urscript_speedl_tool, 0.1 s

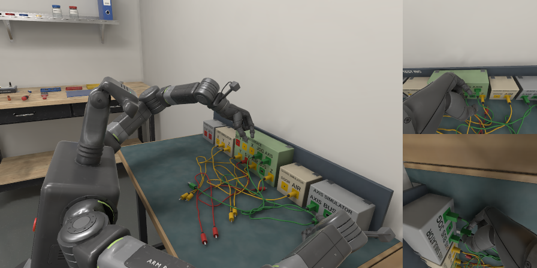R 346 495 607, 13 10 99, 6 99 -11, 3, tips 19 34 124, 16 59 126, 7 45 62, -10 43 56, -22 42 51. L 177 329 862, 39 85 -35, -67 0 -74, 14, tips 15 -26 125, 15 -67 125, 6 -43 74, -10 -40 66, -21 -39 60. Base. Camera 531, 1 35 94, 100 -2 0

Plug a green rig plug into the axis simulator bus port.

speedl(in_tool([0.027, 0.003, 0.024, 0.00, 0.00, 0.00]), a=5) # right
rq_move(254) # right
set_thumb([0.000, 0.000, 0.000]) # right
set_index([0.000, 0.000, 0.000]) # right
set_middle([0.000, 0.000, 0.000]) # right
set_ring([0.000, 0.000, 0.000]) # right
set_little([0.000, 0.000, 0.000]) # right
speedl(in_tool([0.000, 0.000, 0.000, 0.00, 0.00, 0.00]), a=5) # left
rq_move(218) # left
set_thumb([0.000, 0.000, 0.000]) # left
set_index([0.000, 0.000, 0.000]) # left
set_middle([0.000, 0.000, 0.000]) # left
set_ring([0.000, 0.000, 0.000]) # left
set_little([0.000, 0.000, 0.000]) # left
set_base([0.000, 0.000, 0.00])
